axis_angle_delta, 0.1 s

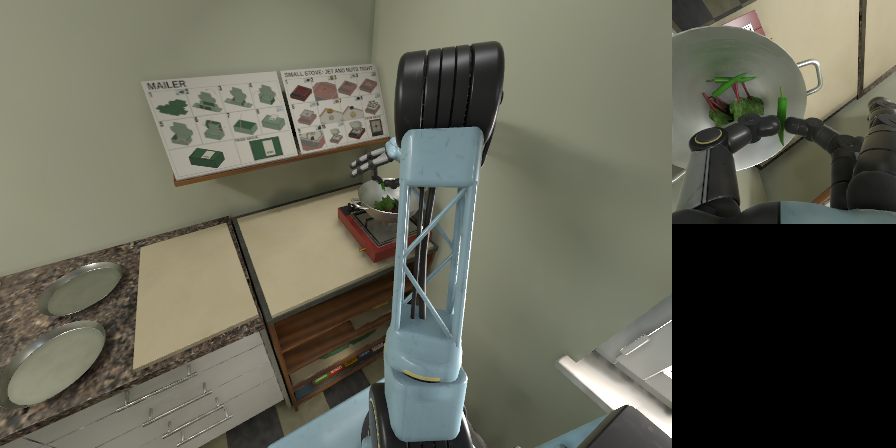R 644 -325 279, 22 38 -90, 42 80 44, 3, tips 0 -17 157, 30 112 167, 0 10 160, -30 112 166. Camera 17 164 725, 70 -35 -63, -45 -89 0

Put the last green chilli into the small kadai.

position: -0.2 -3.4 -2.5; rotation: 0.17 0.25 -0.95 1.6; gripper: 0.0; thumb: 0.0 0.2 -0.1; index: 0.0 0.0 0.0; middle: 0.0 -0.4 -0.2; ring: 0.0 0.0 0.0
